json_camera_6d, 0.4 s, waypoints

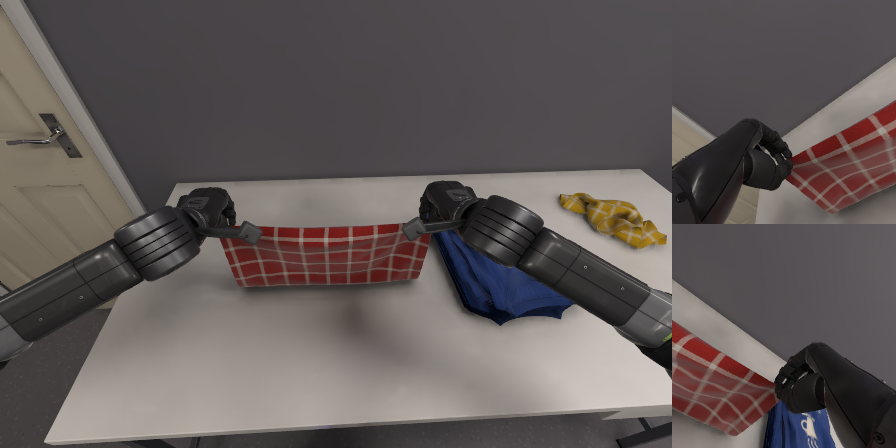R 180 -8 604, -2 40 92, -6 -91 40, 0, tips 16 43 122, 21 57 125, 4 54 124, -13 51 122, -28 53 109. L -207 5 590, -2 40 91, 6 91 -40, 0, tips 16 -44 122, 21 -59 125, 4 -58 125, -13 -54 122, -27 -55 110. Base. Head -3 45. Camera 1485, 0 -71 -70
{"right": {"position": [0.180, -0.008, 0.604], "rotation": [-0.998, 0.044, -0.045, -0.059, -0.915, 0.400], "gripper": 0.000, "thumb": [0.016, 0.043, 0.122], "index": [0.021, 0.057, 0.125], "middle": [0.004, 0.054, 0.124], "ring": [-0.013, 0.051, 0.122], "little": [-0.028, 0.053, 0.109]}, "left": {"position": [-0.207, 0.005, 0.590], "rotation": [0.998, -0.044, 0.045, 0.058, 0.914, -0.402], "gripper": 0.000, "thumb": [0.016, -0.044, 0.122], "index": [0.021, -0.059, 0.125], "middle": [0.004, -0.058, 0.125], "ring": [-0.013, -0.054, 0.122], "little": [-0.027, -0.055, 0.110]}, "base": [0.000, 0.000, 0.000], "head": [-0.051, 0.780]}

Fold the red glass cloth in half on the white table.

{"right": {"position": [0.182, 0.038, 0.599], "rotation": [-0.998, 0.037, -0.042, -0.051, -0.904, 0.425], "gripper": 0.000, "thumb": [0.017, 0.052, 0.119], "index": [0.020, 0.048, 0.122], "middle": [0.004, 0.053, 0.124], "ring": [-0.013, 0.052, 0.122], "little": [-0.028, 0.053, 0.109]}, "left": {"position": [-0.205, 0.052, 0.584], "rotation": [0.999, -0.036, 0.040, 0.050, 0.904, -0.424], "gripper": 0.000, "thumb": [0.016, -0.051, 0.119], "index": [0.021, -0.052, 0.123], "middle": [0.005, -0.054, 0.124], "ring": [-0.013, -0.054, 0.122], "little": [-0.027, -0.055, 0.110]}, "base": [0.000, 0.000, 0.000], "head": [-0.051, 0.781]}
